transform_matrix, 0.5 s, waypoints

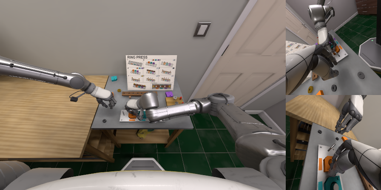R 450 71 34, 1 1 -100, 50 87 1, 3, tips 18 37 122, 19 64 123, 7 48 68, -11 47 60. L 472 219 93, 0 0 -100, 0 100 0, 16, tips 16 -34 134, 25 -66 136, 7 -67 135, -11 -43 72. Base. Head 0 50. Camera 133 1 607, 64 0 -77, 0 -100 0
right matrix: -0.866 0.500 0.007 0.450 0.500 0.866 0.012 0.071 0.000 0.014 -1.000 0.034; gripper: 0.003; thumb: 0.018 0.037 0.122; index: 0.019 0.064 0.123; middle: 0.007 0.048 0.068; ring: -0.011 0.047 0.060
left matrix: -1.000 0.001 0.002 0.472 0.001 1.000 0.002 0.219 -0.002 0.002 -1.000 0.093; gripper: 0.016; thumb: 0.016 -0.034 0.134; index: 0.025 -0.066 0.136; middle: 0.007 -0.067 0.135; ring: -0.011 -0.043 0.072
base: 0.000 0.000 0.000
head: -0.001 0.869

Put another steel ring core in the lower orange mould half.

right matrix: -0.866 0.500 0.007 0.451 0.500 0.866 0.012 0.070 0.000 0.014 -1.000 0.029; gripper: 0.000; thumb: 0.019 0.058 0.113; index: 0.023 0.045 0.112
left matrix: -1.000 0.001 0.003 0.472 0.001 1.000 0.003 0.219 -0.003 0.003 -1.000 0.093; gripper: 0.017; thumb: 0.016 -0.034 0.135; ring: -0.011 -0.044 0.072
